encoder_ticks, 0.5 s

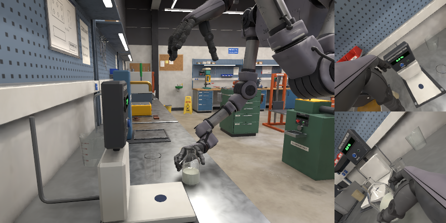R joints 0 -1 55 116 -43 -50, 415 -24 69, 23 95 -23, 97 -23 0, 84, tips 15 -3 124, 25 95 128, 5 98 125, -15 97 122, -38 96 106. L joints 27 16 127 -162 115 -169, 480 198 469, 0 0 -100, -100 0 0, 96, tips 15 12 123, 26 -105 124, 5 -106 125, -16 -106 122, -40 -102 103. Torso joints 721. Base. Camera 649 722 414, -18 -97 -17, -98 18 0
2044,2039,2670,3363,1559,1476,84,15,-3,124,25,95,128,5,98,125,-15,97,122,-38,96,106,2357,2231,3489,200,3358,120,96,15,12,123,26,-105,124,5,-106,125,-16,-106,122,-40,-102,103,721,0,0,2048

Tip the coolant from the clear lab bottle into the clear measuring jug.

2089,1996,2590,3378,1570,1411,72,15,5,124,25,89,126,5,91,125,-15,91,122,-37,91,109,2357,2231,3488,201,3358,120,96,15,12,123,26,-105,124,5,-106,125,-16,-106,122,-40,-102,103,721,0,0,2048
